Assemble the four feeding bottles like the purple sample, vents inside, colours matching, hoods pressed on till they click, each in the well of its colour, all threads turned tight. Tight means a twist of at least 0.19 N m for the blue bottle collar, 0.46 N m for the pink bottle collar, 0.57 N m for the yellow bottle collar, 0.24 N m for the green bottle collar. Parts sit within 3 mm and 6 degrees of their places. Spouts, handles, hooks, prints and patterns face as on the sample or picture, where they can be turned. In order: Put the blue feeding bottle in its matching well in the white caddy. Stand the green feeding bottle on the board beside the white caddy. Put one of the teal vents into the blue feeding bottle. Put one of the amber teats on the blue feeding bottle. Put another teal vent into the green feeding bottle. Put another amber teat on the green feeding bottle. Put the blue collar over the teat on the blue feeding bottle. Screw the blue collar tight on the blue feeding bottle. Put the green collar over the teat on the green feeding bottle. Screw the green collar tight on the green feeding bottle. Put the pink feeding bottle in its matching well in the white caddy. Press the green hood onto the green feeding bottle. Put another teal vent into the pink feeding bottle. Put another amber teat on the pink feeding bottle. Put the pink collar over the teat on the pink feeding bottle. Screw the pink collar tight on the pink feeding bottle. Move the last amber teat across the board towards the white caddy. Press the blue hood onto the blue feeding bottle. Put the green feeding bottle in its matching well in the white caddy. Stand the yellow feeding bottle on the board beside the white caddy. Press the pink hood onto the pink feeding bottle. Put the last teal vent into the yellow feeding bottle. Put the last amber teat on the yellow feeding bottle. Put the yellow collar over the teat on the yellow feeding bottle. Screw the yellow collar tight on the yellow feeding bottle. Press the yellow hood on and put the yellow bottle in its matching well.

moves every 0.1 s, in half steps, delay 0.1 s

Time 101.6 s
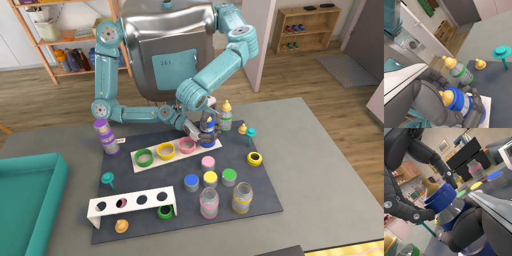C546 R516661401599516507507500400003t517529621i522551620m505543621e398659439 L507645401500600500465500406052t513489624i521422626m504423626e537588433

Lt502503500m501489498
Lt501500500i500496500m500494499
Rm500494496 L498500502500490500500m500499500
L498500502500454500500m500502500
L500500500500416500500i500501500m500502500
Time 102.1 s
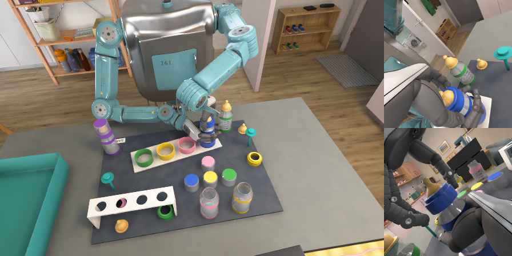C546 R517661401599515507507499400003t516529621i518553622m505541620e398659439 L506645401500600500478500403062t515491624i521415626m504414625e538589433

L500500500500398500500
L498500500500394500500
Rt502534486i502484493 L498500502500394500500
L500500502500394500500e597500536
L500500500500396500500
